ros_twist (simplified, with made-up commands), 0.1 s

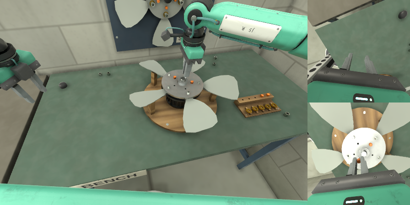R 589 -102 179, -1 0 -100, 99 17 -1, 11. L 423 395 205, 0 0 -100, 97 -25 0, 40. Base. Head 3 50. Camera 132 5 532, 64 3 -77, 5 -100 0

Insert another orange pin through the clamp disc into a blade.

right_twist: {linear: {x: -0.008, y: 0.103, z: -0.061}, angular: {x: 0.01, y: -0.03, z: 0.16}}
right_gripper: {position: 0.000}
left_twist: {linear: {x: 0.000, y: 0.000, z: 0.000}, angular: {x: 0.00, y: 0.00, z: 0.00}}
left_gripper: {position: 0.040}
cmd_vel: {linear: {x: 0.000, y: 0.000}, angular: {z: 0.00}}
head: {pan: 0.00, tilt: 0.00}
